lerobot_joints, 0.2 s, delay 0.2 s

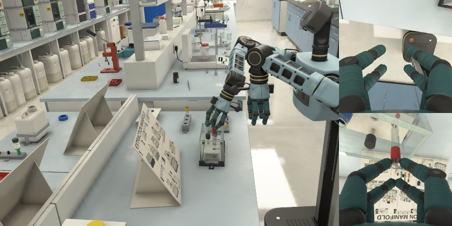R joints 113 3 -109 88 -97 64 167, 524 84 182, 49 11 -87, -20 98 1, 10, tips 18 -13 131, 19 14 131, -19 6 128, -19 -6 128. L joints 137 73 -107 111 -67 111 -50, 382 333 317, 0 0 -100, 0 -100 0, 30, tips 19 23 131, 19 -23 131, -19 -23 131, -19 23 131. Torso joints 640. Base. Camera 629 1376 798, 5 -92 -39, -100 -2 -7
{"right_j1.pos": 112.5, "right_j2.pos": 3.2, "right_j3.pos": -109.1, "right_j4.pos": 88.3, "right_j5.pos": -96.5, "right_j6.pos": 64.3, "right_j7.pos": 167.4, "right_grip.pos": 9, "right_thumb_x.pos": 18.4, "right_thumb_y.pos": -12.6, "right_thumb_z.pos": 130.8, "right_index_x.pos": 18.6, "right_index_y.pos": 13.8, "right_index_z.pos": 130.8, "right_middle_x.pos": -18.6, "right_middle_y.pos": 6.0, "right_middle_z.pos": 127.9, "right_ring_x.pos": -18.6, "right_ring_y.pos": -6.5, "right_ring_z.pos": 127.8, "left_j1.pos": 136.6, "left_j2.pos": 73.3, "left_j3.pos": -107.0, "left_j4.pos": 110.9, "left_j5.pos": -67.2, "left_j6.pos": 111.1, "left_j7.pos": -50.0, "left_grip.pos": 27, "left_thumb_x.pos": 18.6, "left_thumb_y.pos": 23.2, "left_thumb_z.pos": 131.2, "left_index_x.pos": 18.6, "left_index_y.pos": -22.8, "left_index_z.pos": 131.3, "left_middle_x.pos": -18.6, "left_middle_y.pos": -22.8, "left_middle_z.pos": 131.0, "left_ring_x.pos": -18.6, "left_ring_y.pos": 22.6, "left_ring_z.pos": 131.3, "t1.pos": 640.5, "forward.pos": 0.0, "left.pos": 0.0, "turn_left.pos": 0.0}

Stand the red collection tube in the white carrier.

{"right_j1.pos": 108.0, "right_j2.pos": 2.3, "right_j3.pos": -112.9, "right_j4.pos": 88.9, "right_j5.pos": -102.2, "right_j6.pos": 60.2, "right_j7.pos": 171.7, "right_grip.pos": 0, "right_thumb_x.pos": 18.4, "right_thumb_y.pos": -4.5, "right_thumb_z.pos": 127.8, "right_index_x.pos": 18.6, "right_index_y.pos": 0.1, "right_index_z.pos": 125.1, "right_middle_x.pos": -18.6, "right_middle_y.pos": 0.8, "right_middle_z.pos": 125.6, "right_ring_x.pos": -18.6, "right_ring_y.pos": -1.0, "right_ring_z.pos": 125.5, "left_j1.pos": 136.6, "left_j2.pos": 73.3, "left_j3.pos": -107.0, "left_j4.pos": 110.9, "left_j5.pos": -67.2, "left_j6.pos": 111.1, "left_j7.pos": -50.0, "left_grip.pos": 27, "left_thumb_x.pos": 18.5, "left_thumb_y.pos": 23.4, "left_thumb_z.pos": 131.2, "left_index_x.pos": 18.6, "left_index_y.pos": -23.2, "left_index_z.pos": 131.4, "left_middle_x.pos": -18.6, "left_middle_y.pos": -23.2, "left_middle_z.pos": 131.4, "left_ring_x.pos": -18.6, "left_ring_y.pos": 22.9, "left_ring_z.pos": 131.4, "t1.pos": 640.5, "forward.pos": -0.1, "left.pos": 0.0, "turn_left.pos": 0.0}
